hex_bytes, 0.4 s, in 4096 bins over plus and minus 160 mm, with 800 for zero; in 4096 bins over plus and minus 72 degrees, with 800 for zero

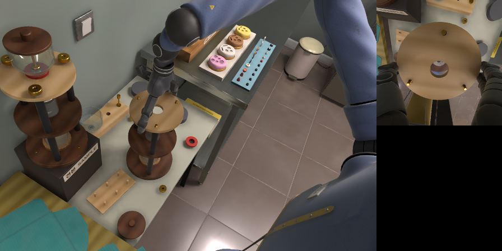R 29 741 653, 0 100 1, 43 -1 90, 152, tips 0 -103 170, 15 101 171, -15 101 171. Camera 1816, 14 77 62, 98 -18 0

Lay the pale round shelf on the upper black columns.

8078048338008008000008007037858008DF79C8008B87AB
